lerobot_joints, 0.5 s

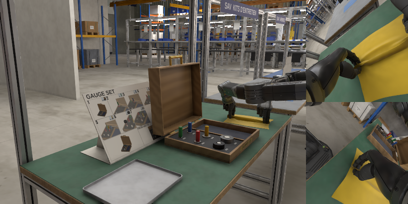R joints 71 65 -80 131 91 -52 -28, 321 -137 15, 0 3 -100, 4 100 3, 4, tips 16 39 123, 23 57 125, 6 58 124, -10 42 58, -21 41 52. L joints 88 -1 -90 55 108 -56 -46, 526 -153 14, 0 -1 -100, 6 100 -1, 6, tips 15 -37 123, 23 -58 124, 6 -58 124, -10 -41 59, -21 -40 53. Torso joints 217. Base. Camera 280 1455 473, 43 -88 -23, -90 -44 0
{"right_j1.pos": 71.2, "right_j2.pos": 65.1, "right_j3.pos": -79.5, "right_j4.pos": 131.0, "right_j5.pos": 90.7, "right_j6.pos": -52.2, "right_j7.pos": -28.5, "right_grip.pos": 4, "right_thumb_x.pos": 15.7, "right_thumb_y.pos": 38.5, "right_thumb_z.pos": 123.0, "right_index_x.pos": 23.0, "right_index_y.pos": 57.0, "right_index_z.pos": 124.8, "right_middle_x.pos": 6.0, "right_middle_y.pos": 57.7, "right_middle_z.pos": 124.4, "right_ring_x.pos": -10.2, "right_ring_y.pos": 42.1, "right_ring_z.pos": 58.0, "right_little_x.pos": -21.5, "right_little_y.pos": 40.7, "right_little_z.pos": 52.4, "left_j1.pos": 87.5, "left_j2.pos": -1.4, "left_j3.pos": -90.2, "left_j4.pos": 55.5, "left_j5.pos": 108.3, "left_j6.pos": -56.0, "left_j7.pos": -45.5, "left_grip.pos": 6, "left_thumb_x.pos": 15.3, "left_thumb_y.pos": -37.4, "left_thumb_z.pos": 123.0, "left_index_x.pos": 23.5, "left_index_y.pos": -58.4, "left_index_z.pos": 124.4, "left_middle_x.pos": 6.4, "left_middle_y.pos": -58.1, "left_middle_z.pos": 124.1, "left_ring_x.pos": -10.2, "left_ring_y.pos": -41.3, "left_ring_z.pos": 58.5, "left_little_x.pos": -21.5, "left_little_y.pos": -40.3, "left_little_z.pos": 53.0, "t1.pos": 216.7, "forward.pos": 0.0, "left.pos": 0.0, "turn_left.pos": 0.0}

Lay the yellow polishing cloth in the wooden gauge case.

{"right_j1.pos": 71.1, "right_j2.pos": 65.1, "right_j3.pos": -79.7, "right_j4.pos": 130.9, "right_j5.pos": 90.5, "right_j6.pos": -52.3, "right_j7.pos": -28.6, "right_grip.pos": 0, "right_thumb_x.pos": 17.7, "right_thumb_y.pos": 61.5, "right_thumb_z.pos": 112.8, "right_index_x.pos": 21.2, "right_index_y.pos": 43.5, "right_index_z.pos": 119.9, "right_middle_x.pos": 5.1, "right_middle_y.pos": 45.0, "right_middle_z.pos": 119.2, "right_ring_x.pos": -10.1, "right_ring_y.pos": 42.2, "right_ring_z.pos": 58.7, "right_little_x.pos": -20.8, "right_little_y.pos": 40.8, "right_little_z.pos": 53.0, "left_j1.pos": 87.5, "left_j2.pos": -1.4, "left_j3.pos": -90.2, "left_j4.pos": 55.5, "left_j5.pos": 108.2, "left_j6.pos": -56.0, "left_j7.pos": -45.4, "left_grip.pos": 0, "left_thumb_x.pos": 18.4, "left_thumb_y.pos": -60.2, "left_thumb_z.pos": 112.9, "left_index_x.pos": 21.4, "left_index_y.pos": -47.2, "left_index_z.pos": 120.3, "left_middle_x.pos": 5.4, "left_middle_y.pos": -46.7, "left_middle_z.pos": 119.0, "left_ring_x.pos": -10.0, "left_ring_y.pos": -42.1, "left_ring_z.pos": 59.2, "left_little_x.pos": -20.8, "left_little_y.pos": -41.3, "left_little_z.pos": 53.5, "t1.pos": 216.5, "forward.pos": -0.1, "left.pos": 0.1, "turn_left.pos": 0.0}
